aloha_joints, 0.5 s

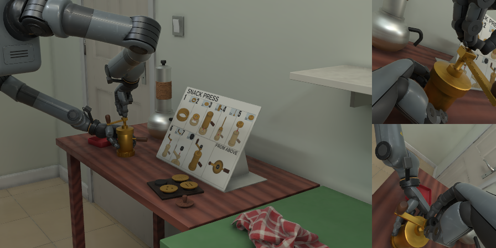R joints 54 68 -83 122 58 -31 7, 479 -84 169, 5 -1 -100, 38 92 1, 15, tips 17 29 123, 25 60 124, 6 62 125, -14 43 56. L joints 21 27 -65 83 60 -1 44, 484 -83 42, -14 -87 -47, -99 15 0, 50, tips 17 -13 124, 26 -79 125, 6 -80 124, -13 -42 57. Torso joints 778. Base. Camera -669 -1480 616, 71 66 -27, 68 -73 0
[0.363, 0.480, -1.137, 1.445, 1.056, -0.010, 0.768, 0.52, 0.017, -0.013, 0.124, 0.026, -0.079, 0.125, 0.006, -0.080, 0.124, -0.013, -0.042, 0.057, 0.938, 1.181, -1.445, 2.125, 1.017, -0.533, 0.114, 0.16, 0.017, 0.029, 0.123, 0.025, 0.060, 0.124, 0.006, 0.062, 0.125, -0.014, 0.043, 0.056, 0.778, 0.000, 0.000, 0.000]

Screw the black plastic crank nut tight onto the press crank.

[0.368, 0.482, -1.143, 1.444, 1.060, -0.004, 0.770, 0.36, 0.021, -0.056, 0.110, 0.025, -0.056, 0.120, 0.006, -0.056, 0.117, -0.013, -0.041, 0.057, 0.635, 1.070, -1.244, 2.167, 0.397, -0.862, 0.864, 0.00, 0.018, 0.049, 0.117, 0.024, 0.052, 0.122, 0.006, 0.051, 0.119, -0.013, 0.042, 0.057, 0.777, 0.000, 0.000, 0.000]
